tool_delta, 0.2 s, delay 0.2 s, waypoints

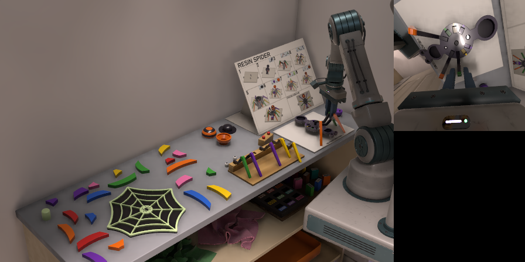R 531 1039 1951, 1 100 1, -40 -1 92, 20. Base. Camera 1108, 0 50 87, 100 0 0

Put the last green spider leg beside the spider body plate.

R512496461501501499500
